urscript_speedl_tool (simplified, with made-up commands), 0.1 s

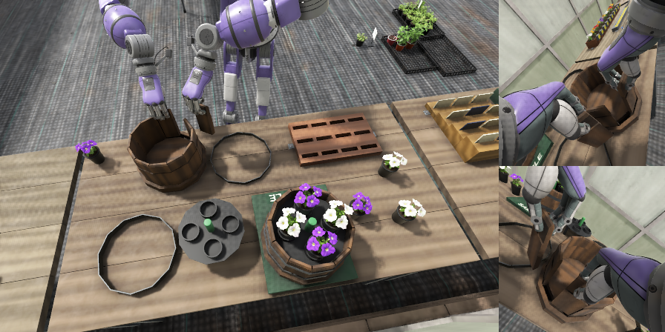R -319 670 627, 2 100 -3, 19 -3 -98, 7, tips 15 35 124, 21 57 126, 4 57 125, -13 55 121. L -191 625 609, 0 100 -1, 51 1 86, 7, tips 16 -34 124, 22 -56 126, 4 -55 125, -12 -53 122. Base. Camera 838, -2 86 51, 100 3 0

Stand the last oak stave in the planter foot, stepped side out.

right: speedl(in_tool([0.001, -0.002, 0.071, 0.00, 0.00, 0.00]), a=5)
right: rq_move(255)
right: set_thumb([0.000, 0.000, 0.000])
right: set_index([0.000, 0.000, 0.000])
right: set_middle([0.000, 0.000, 0.000])
right: set_ring([0.000, 0.000, 0.000])
left: speedl(in_tool([0.000, 0.000, 0.000, 0.00, 0.00, 0.00]), a=5)
left: rq_move(255)
left: set_thumb([0.000, 0.000, 0.000])
left: set_index([0.000, 0.000, 0.000])
left: set_middle([0.000, 0.000, 0.000])
left: set_ring([0.000, 0.000, 0.000])
set_base([0.000, 0.000, 0.00])
